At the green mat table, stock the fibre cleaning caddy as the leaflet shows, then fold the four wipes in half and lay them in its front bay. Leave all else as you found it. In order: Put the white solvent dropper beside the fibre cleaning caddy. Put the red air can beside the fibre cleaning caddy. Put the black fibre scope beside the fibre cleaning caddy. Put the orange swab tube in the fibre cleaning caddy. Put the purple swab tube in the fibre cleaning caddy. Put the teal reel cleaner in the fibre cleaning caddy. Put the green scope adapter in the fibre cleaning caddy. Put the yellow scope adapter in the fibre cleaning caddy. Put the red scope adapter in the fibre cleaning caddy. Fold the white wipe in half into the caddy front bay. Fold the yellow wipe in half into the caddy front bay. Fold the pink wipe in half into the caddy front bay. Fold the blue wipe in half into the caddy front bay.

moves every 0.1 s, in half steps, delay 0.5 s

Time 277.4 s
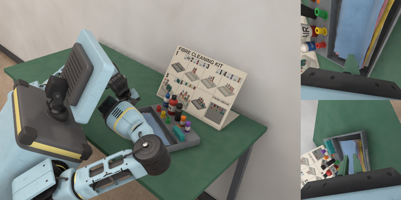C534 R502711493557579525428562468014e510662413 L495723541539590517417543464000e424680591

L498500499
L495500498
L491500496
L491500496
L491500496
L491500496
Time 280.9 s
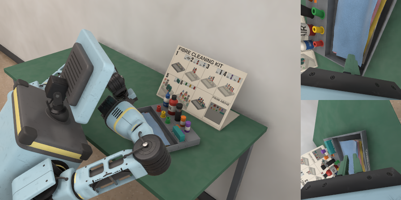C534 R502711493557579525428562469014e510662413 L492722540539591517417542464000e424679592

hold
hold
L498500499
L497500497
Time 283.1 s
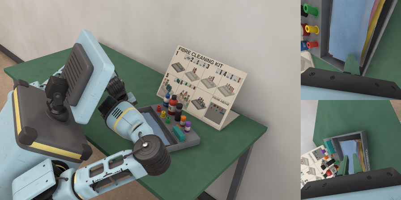C534 R502711493557579525428562469014e510662413 L491727539539591517417542464000e424681592

L495502498
L493502497
L493500497
L493500497
L493500497
L493500497
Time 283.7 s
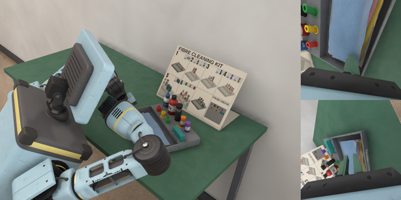C534 R502711493557579525428562468014e510662413 L491727539539591517417542464000e423681592

hold
L498500499
hold
hold
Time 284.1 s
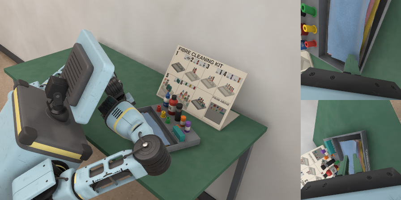C534 R502711493557579525428562468014e510662413 L489727538539591517417542464000e423681592

hold
R498496495498500504506 L499490502
R496492489496500509514 L497478501
R494486484494500515500 L498466499
R491482481492500518522e500494480 L496456498502500501510
R490480478491500520500e498492480 L491452500500500504509
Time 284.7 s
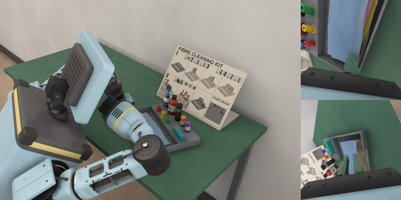C534 R502711493557579525428562469014e510662413 L489727538539591517417542464000e423681592

R489480475490500522514e498494480 L482454501497500507520
R491480476490500522500 L472460505494500513500
R491478476490500522509 L465464506493500516526
R490480478491502520500 L463466506492500518500
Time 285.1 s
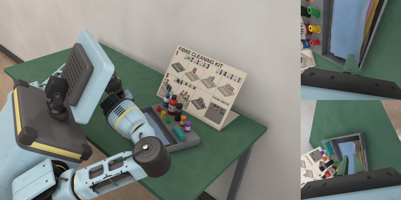C534 R501708490548585521422553466031e510662410 L488720538539591517417542464001e422678592

R490480478491502520508 L463466506491500520515e484482502
R489478475490500522500 L463466506491500520500
R489478475490500522508 L463466506492498518514
R488480477491500520500 L463466506492498518500
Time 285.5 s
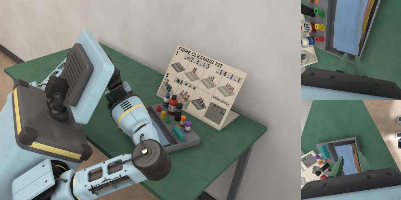C534 R498704485534593515415537463054e510661406 L482711539531594514413533463035e420674592

R490480478491500520507 L463464506494500519512
R492480479491500520500 L465468506495500517500
R491482481493500516503 L470472504494500515505
R493486486494500513500 L477478503494500513500
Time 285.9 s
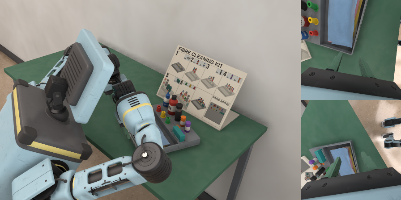C534 R496699480520598509410522461068e510661404 L475704540518598508410520461056e417671592

R496490489496500509500 L484486502497500507500
L493494501498500504500
hold
L500500500
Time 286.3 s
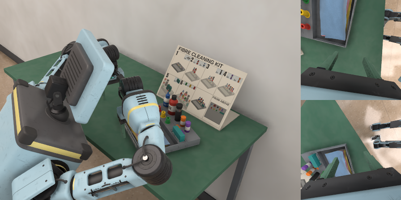C534 R494695476505600503408506460080e510661402 L467696541505600503409506460080e415669592

hold
hold
hold
hold
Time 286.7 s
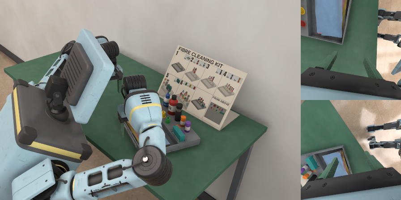C534 R493693474500600500408500460080e510661401 L464694542500600500408500460080e414668592

hold
hold
hold
hold
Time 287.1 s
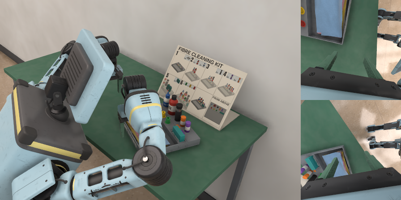C534 R493693474500600500408500460080e510661401 L464694542500600500408500460080e414668592

hold
hold
hold
hold
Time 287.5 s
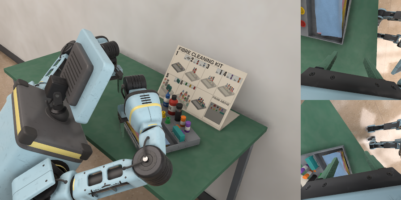C534 R493693474500600500408500460080e510661401 L464694542500600500408500460080e414668592

done
